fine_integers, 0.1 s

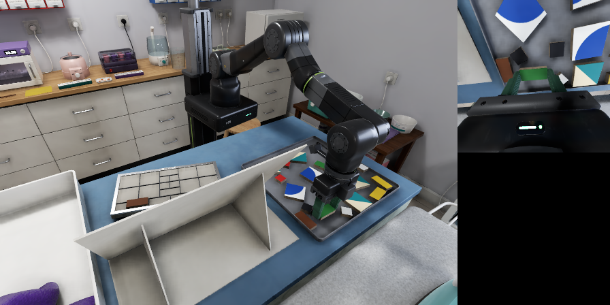R 766 -221 32, 0 0 -100, 17 99 0, 56. Base. Camera 944 -711 541, -62 52 -58, 64 77 1
76612,-22115,3158,-2630,-31276,18,5596,0,0,0

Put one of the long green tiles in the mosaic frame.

75652,-21611,5746,-2629,-31284,29,4635,18,8,1
